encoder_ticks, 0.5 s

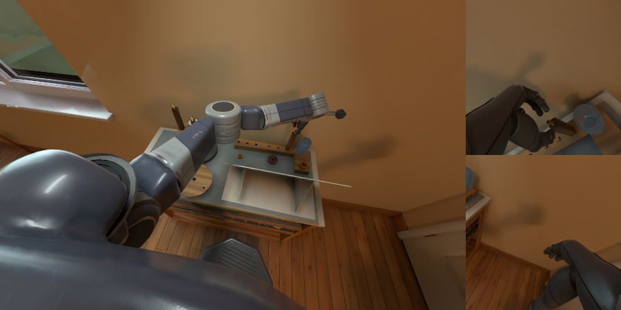R joints 86 57 -37 83 61 -96 -30, 392 -573 300, 0 0 -100, 100 0 0, 96, tips 15 -12 123, 21 106 124, 4 106 125, -13 107 122, -28 104 102. L joints -11 79 -83 33 45 -66 65, 689 -45 202, 0 -1 -100, -98 -21 0, 32, tips 15 -23 125, 24 -70 125, 7 -70 125, -10 -40 66, -21 -39 59. Torso joints 653. Base. Head 23 55. Camera 100 26 723, 53 23 -82, 39 -92 0
3025,2699,1628,2989,2741,961,1712,96,15,-12,123,21,106,124,4,106,125,-13,107,122,-28,104,102,1921,2948,1105,2427,2562,1299,2790,32,15,-23,125,24,-70,125,7,-70,125,-10,-40,66,-21,-39,59,653,0,0,2048,2311,2673

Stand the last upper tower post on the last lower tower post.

3026,2697,1627,2990,2740,963,1710,96,15,-12,123,21,106,124,4,106,125,-13,107,122,-28,104,102,1902,2915,1074,2383,2567,1354,2805,32,15,-23,125,24,-70,125,7,-70,125,-10,-40,66,-21,-39,59,655,0,0,2048,2310,2673
